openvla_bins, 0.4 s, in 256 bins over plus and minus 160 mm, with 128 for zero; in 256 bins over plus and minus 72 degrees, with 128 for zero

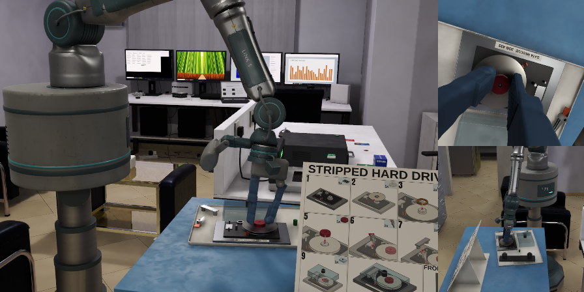R 83 171 1079, -14 99 5, -99 -14 3, 23. Base. Camera 450, 1 -98 -22

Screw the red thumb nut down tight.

127 127 131 128 153 134 50 128 128 128
